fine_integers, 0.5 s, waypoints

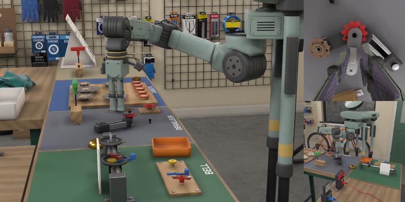R 625 138 70, 0 0 -100, 12 99 0, 21. Base. Camera 309 1680 452, 13 -96 -23, -99 -13 -1
62477,13825,7029,-1949,-31346,25,2082,0,0,0

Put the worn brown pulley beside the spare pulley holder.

61190,8947,7999,-13529,-28356,8,5952,4,1,0
